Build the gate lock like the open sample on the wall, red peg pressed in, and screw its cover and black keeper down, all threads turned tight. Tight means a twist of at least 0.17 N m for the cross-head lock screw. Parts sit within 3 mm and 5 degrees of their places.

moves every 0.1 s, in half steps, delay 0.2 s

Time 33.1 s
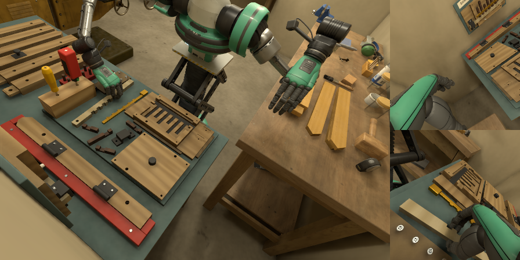C550 R442668418500600500589500454019t515529624i524563626m506564625r490540564l479539558e414594506 L587592365501600500554500584096t515512623i521394624m504394625r487393622l472396602e637613416

Ri498488496m499490496r500500497
Rt502520493i498488496r500500497l500500498
Rt502521493m500490496r500500497l500500498
Rl500500498
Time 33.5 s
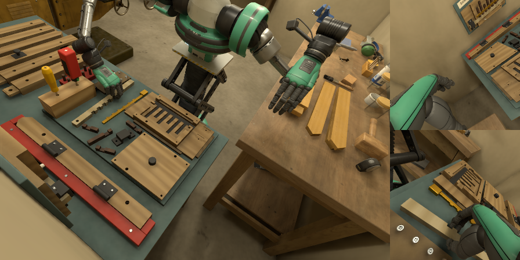C550 R442668419500600500589500454019t515530624i524563626m506564625r490540561l479540555e414594506 L588592365501600500554500584096t515512623i521394624m504394625r487393622l472396602e637613416

Rt503522492r500501497l500501498
R500498500i497488496m500489495l500501498
R500490500t503523492i497487496
R500478500r500501499l500501499
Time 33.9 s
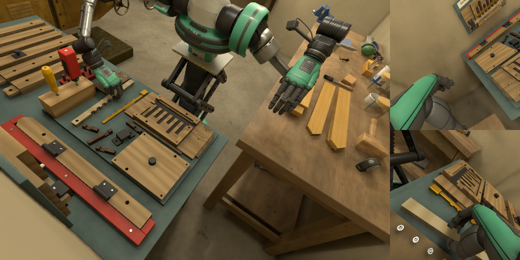C550 R442668418500600500589500454018t515530624i524563625m506564625r490541558l479540552e414594506 L588592365501600500554500584096t515512623i521394624m504394625r487393622l472396602e637613416

R500468500t503524491
R500462500i498486495m500488495r499501499
R501460498t503527490i498485495m500487494r499501499
R501462498
